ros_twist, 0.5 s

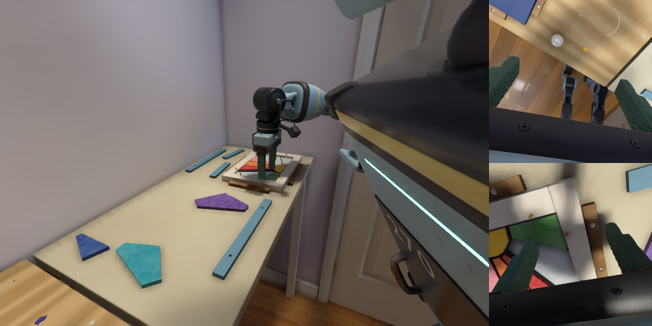R 295 -431 63, 0 1 -100, 37 93 1, 77. L 523 207 272, 0 0 -100, 0 -100 0, 110. Base. Camera 306 192 336, 9 -92 -37, -100 -9 -1

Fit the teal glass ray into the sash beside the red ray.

right_twist: {linear: {x: 0.157, y: 0.211, z: -0.001}, angular: {x: 0.00, y: 0.00, z: -0.16}}
right_gripper: {position: 0.081}
left_twist: {linear: {x: 0.000, y: 0.000, z: 0.000}, angular: {x: 0.00, y: 0.00, z: 0.00}}
left_gripper: {position: 0.110}
cmd_vel: {linear: {x: 0.000, y: 0.000}, angular: {z: 0.000}}
